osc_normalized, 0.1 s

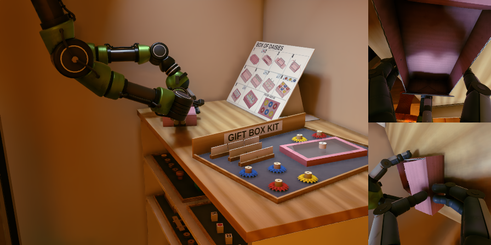R 546 34 41, 22 73 -64, -18 -62 -76, 8, tips 0 -12 128, 12 13 130, -12 13 130. L 567 121 35, -7 -27 -96, 96 -27 0, 121, tips 0 74 145, 12 -63 146, -12 -64 147. Base. Camera 174 -1280 413, 27 92 -28, 96 -29 -3

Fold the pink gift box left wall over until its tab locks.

[-0.001, 0.000, -0.019, 0.000, 0.000, 0.000, 0.83, 0.000, 0.000, 0.000, 0.000, 0.000, 0.000, 0.000, 0.000, 0.000, 0.000, 0.000, 0.000, 0.000, 0.000, 0.000, -0.68, 0.000, 0.000, 0.000, 0.000, 0.000, 0.000, 0.000, 0.000, 0.000, 0.000, 0.000, 0.000]
